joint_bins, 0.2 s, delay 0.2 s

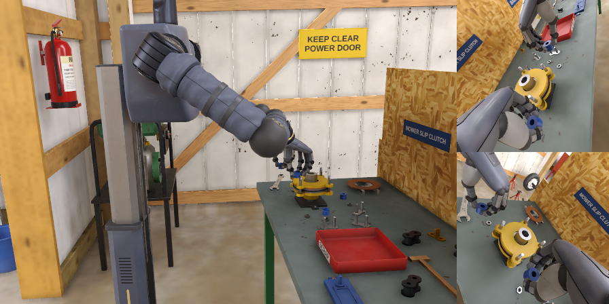R joints 54 13 -87 101 24 -68 57, 448 101 153, 1 1 -100, 82 58 1, 17, tips 15 32 124, 21 62 125, 3 65 125, -13 59 122, -27 60 109. L joints -7 59 -16 114 61 -46 -15, 415 296 126, 0 0 -100, -77 64 0, 17, tips 15 -31 124, 21 -62 126, 4 -63 126, -13 -57 122, -27 -59 109. Torso joints 927. Base. Camera 278 -1216 553, -4 97 -24, 100 4 -3

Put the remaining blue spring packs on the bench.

118 126 121 110 115 146 131 5 128 128 128 128 128 128 128 128 128 128 128 128 128 128 128 130 118 120 112 127 137 115 5 128 128 128 128 128 128 128 128 128 128 128 128 128 128 128 127 128 128 128
